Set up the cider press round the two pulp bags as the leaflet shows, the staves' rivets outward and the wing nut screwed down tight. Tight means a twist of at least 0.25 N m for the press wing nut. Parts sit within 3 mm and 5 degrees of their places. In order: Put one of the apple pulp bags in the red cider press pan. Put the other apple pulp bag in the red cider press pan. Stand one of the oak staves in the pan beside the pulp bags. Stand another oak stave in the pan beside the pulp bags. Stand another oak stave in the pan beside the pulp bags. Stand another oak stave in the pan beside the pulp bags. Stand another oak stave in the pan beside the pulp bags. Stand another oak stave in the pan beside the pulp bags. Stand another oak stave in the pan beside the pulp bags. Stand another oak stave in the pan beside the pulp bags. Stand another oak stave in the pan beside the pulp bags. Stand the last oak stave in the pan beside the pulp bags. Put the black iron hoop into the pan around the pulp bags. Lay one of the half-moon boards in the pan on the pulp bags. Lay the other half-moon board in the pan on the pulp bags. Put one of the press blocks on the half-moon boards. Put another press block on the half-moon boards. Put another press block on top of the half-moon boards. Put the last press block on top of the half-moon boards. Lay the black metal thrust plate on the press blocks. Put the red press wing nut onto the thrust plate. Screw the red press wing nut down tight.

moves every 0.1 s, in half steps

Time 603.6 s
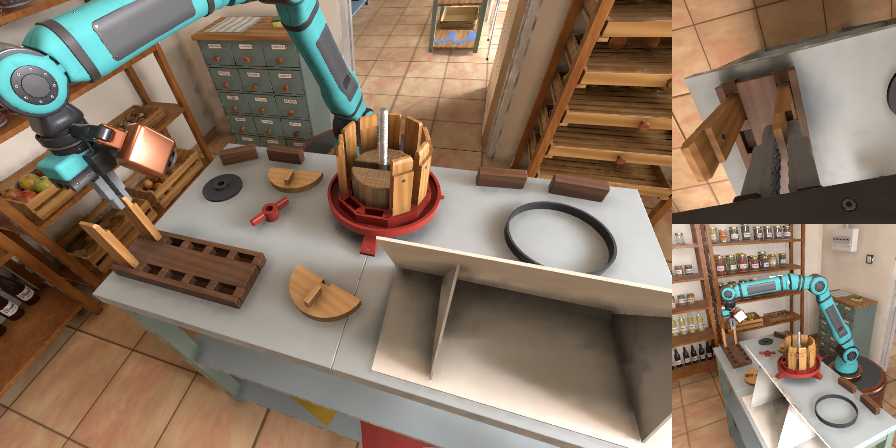C548 R388595357499600501531500595008

R504456502
R512420501498506500500
R524394501500516500500
R550384501500536500500
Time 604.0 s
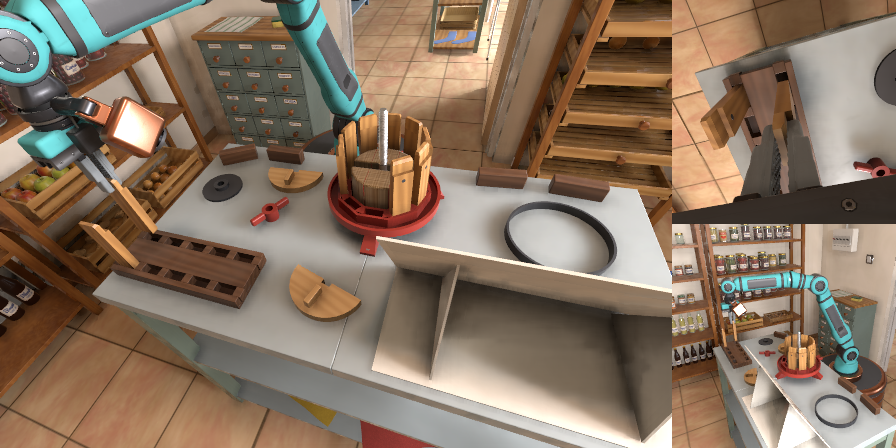C548 R390583357499600500536500593008

R574394502500556500500
R594418500500572500500
R606438502500580500500
R610458499500582500500
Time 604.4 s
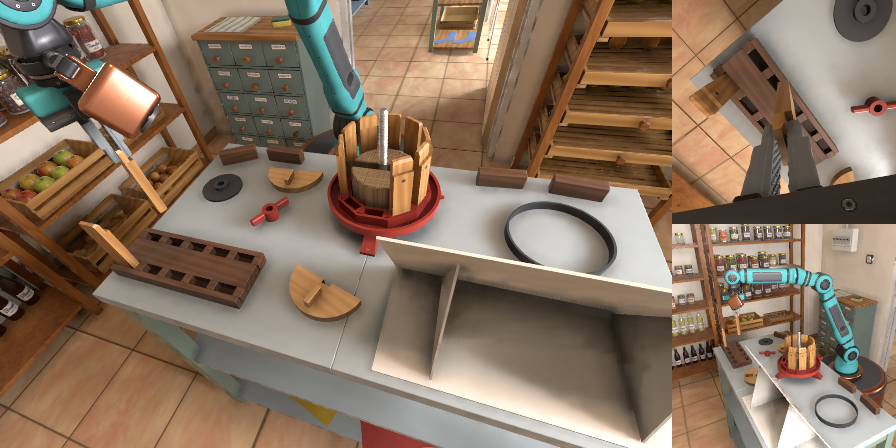C548 R405570357500600501570500571008

R612468499498584500500
R614478499498586500500
R614484501498586500500
R616490501500586500500
